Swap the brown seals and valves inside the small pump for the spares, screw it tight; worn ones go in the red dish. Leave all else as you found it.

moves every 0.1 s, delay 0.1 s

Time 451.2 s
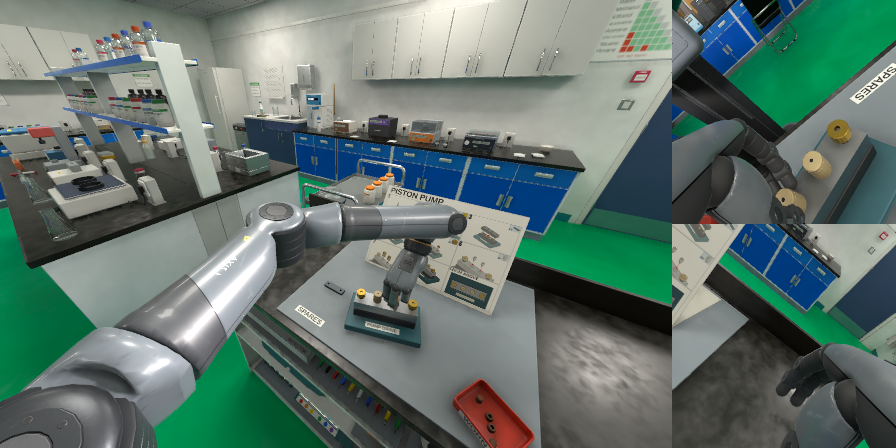C531 R638588286499600500560500580056t517511624i527583625m506583624r484583621e607519182 L539615348506600506567491574016t518471624i525440624m506438625r487458557e475551328

L500501499500502501500i500497500m500497500
Lt500503499i500496500m500495500
hold
Lt499503499m500498500
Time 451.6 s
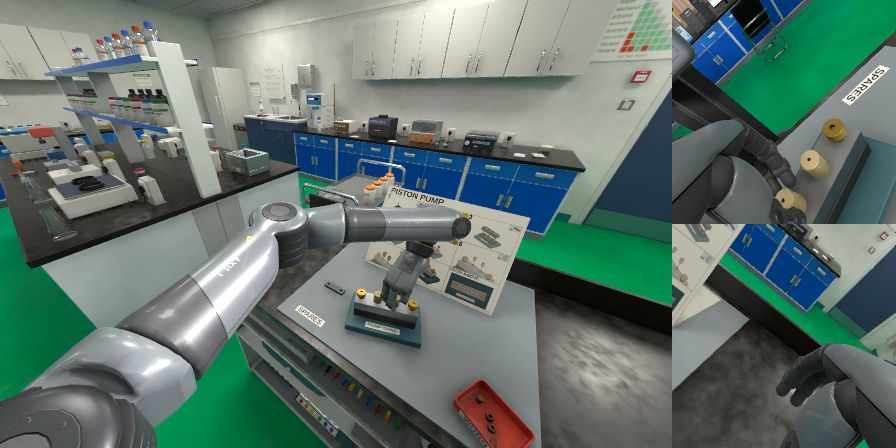C531 R638588286499600500560500580056t517511624i527583625m506583624r484583621e607519182 L539615348506600506570492571023t518474624i525436624m506434624r487458557e476551328

Lt499501500m500499500
L499500500500494500500i500499500r500501504
L500500500500481500500i500498500m500499500r500502506
L500499500500467500500t500499500r500502506
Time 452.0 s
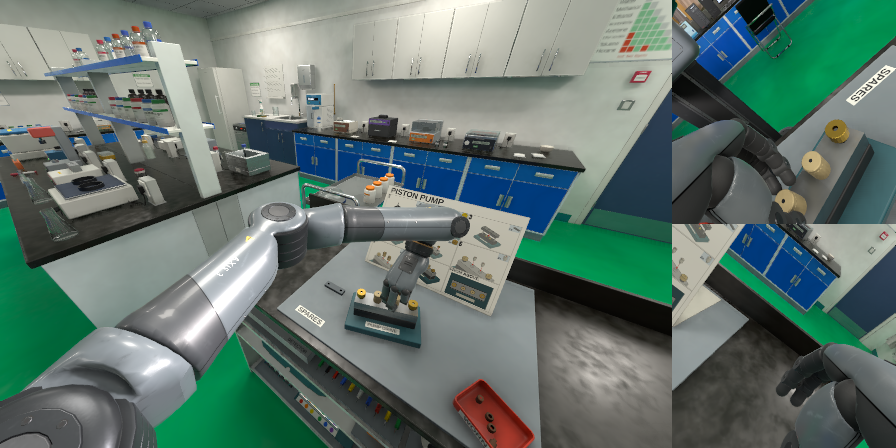C531 R638588286499600500560500580056t517511624i527583625m506583624r484583621e607519182 L539615348505600507564492576026t517475623i525434624m506432624r487459559e476551328

L500498500500455500500i500498500r500500505e478499505
L500496499500448499500
L500496499500446499500r500500502e461494507
L501496499499446500500e458491503
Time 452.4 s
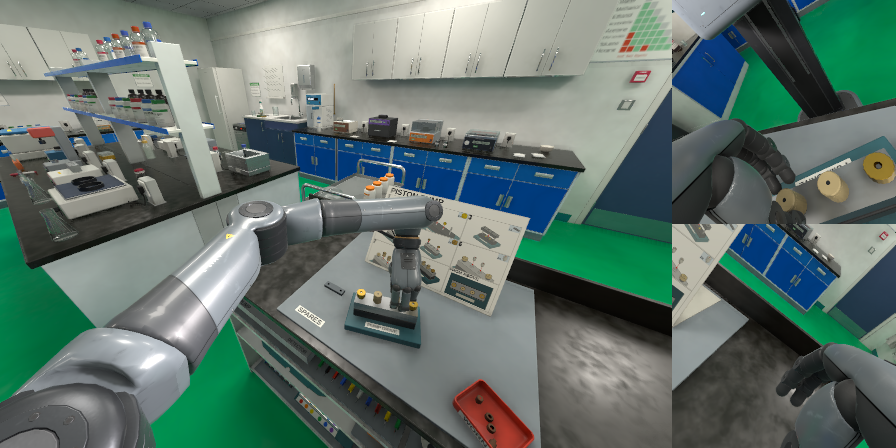C531 R638588286499600500560500580056t517511624i527583625m506583624r484583621e607519182 L539614347500600509500491600026t517475623i525432624m506432625r487460565e467551330

L502497500499446499500r500500501e458491502
L502499500500446499500
L502499500500446499500e462482496
L502499500500448499500
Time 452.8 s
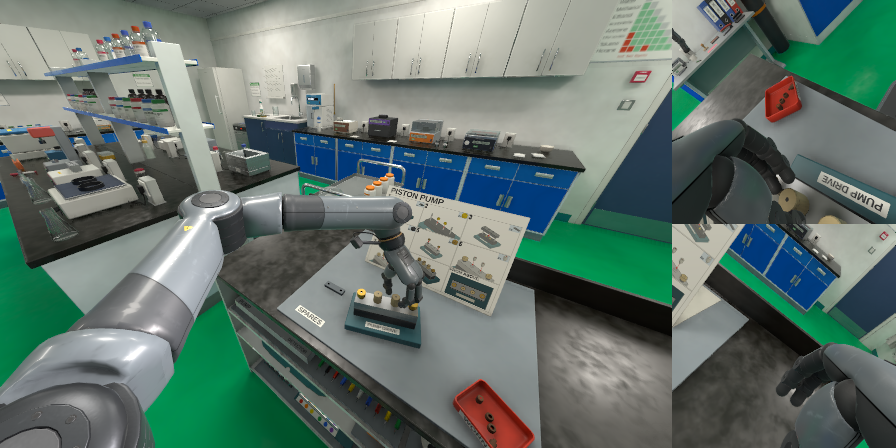C531 R638588286499600500560500580056t517511624i527583625m506583624r484583621e607519182 L540614347492600506428490568026t517475623i525432624m506432625r487460567e449547331

L502498500500454499500e478472492
L502499499500459499500
L502499500500461499500e493471491
L501499500500463499500
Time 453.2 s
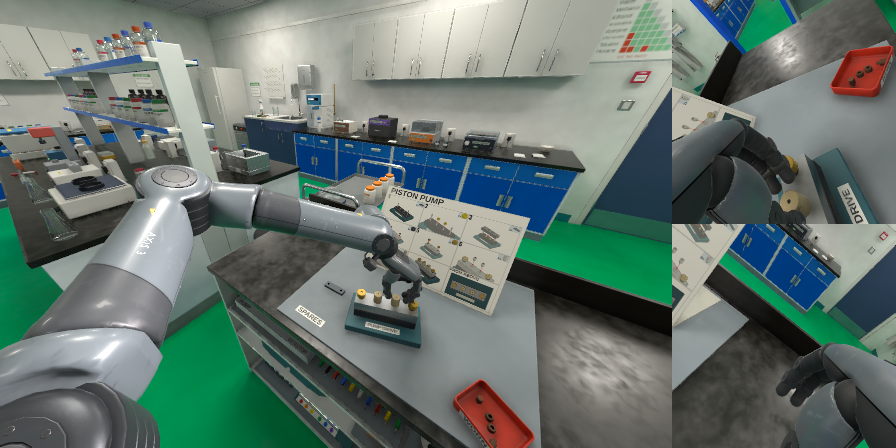C531 R638588286499600500560500580056t517511624i527583625m506583624r484583621e607519182 L541614346490599500401490506026t517475623i525432624m506432625r487460567e439536328

L500499500500465499500e495493497
L499502499499461500500e491517503
L499503501499455500500e495527506
L499502503500450500500
